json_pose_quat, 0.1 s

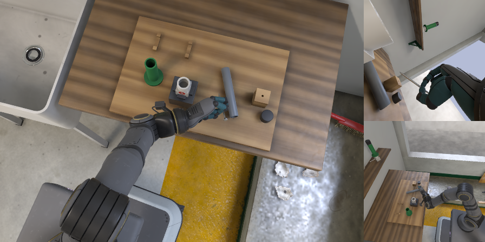R 508 -207 128, 30 -69 -65, 57 -42 71, 0, tips 15 32 91, 17 43 92, 5 38 53. Base. Camera 259 -181 961, 22 8 -97, 35 -94 0
{"arm": {"position": [0.508, -0.207, 0.128], "rotation": [0.416, 0.843, 0.342, 0.012], "gripper": 0.000, "thumb": [0.015, 0.032, 0.091], "index": [0.017, 0.043, 0.092], "middle": [0.005, 0.038, 0.053]}, "base": [0.000, 0.000, 0.000]}

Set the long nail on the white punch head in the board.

{"arm": {"position": [0.480, -0.180, 0.125], "rotation": [0.381, 0.884, 0.265, 0.055], "thumb": [0.016, 0.037, 0.088], "index": [0.017, 0.038, 0.089]}}
